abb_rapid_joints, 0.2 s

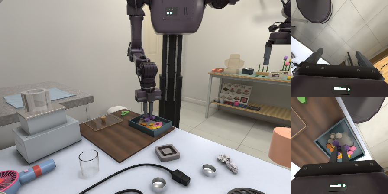R joints -8 2 -12 94 -9 -85 1, 394 -144 66, 0 0 -100, -35 94 0, 11. L joints -14 105 -3 116 -68 6 119, 361 423 305, 0 0 -100, 0 100 0, 110. Torso joints 873. Base. Camera 1109 -116 370, -96 -5 -29, -5 100 0
T_ROB_R: MoveAbsJ [-8.4,2.4,-12.2,94.2,-9.0,-85.1,0.9], vmax, fine, tool0;
T_ROB_R: g_MoveTo 11.4;
T_ROB_L: MoveAbsJ [-14.3,104.8,-2.5,116.0,-68.4,5.6,118.6], vmax, fine, tool0;
T_ROB_L: g_MoveTo 110.0;
Set_torso [873.1];
Set_base [0.0,0.0,0.0];

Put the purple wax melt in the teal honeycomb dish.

T_ROB_R: MoveAbsJ [-8.3,2.5,-12.3,93.6,-8.8,-84.6,1.0], vmax, fine, tool0;
T_ROB_R: g_MoveTo 0.3;
T_ROB_L: MoveAbsJ [-14.0,104.8,-2.7,116.0,-68.4,5.6,118.6], vmax, fine, tool0;
Set_base [0.0,0.2,0.0];
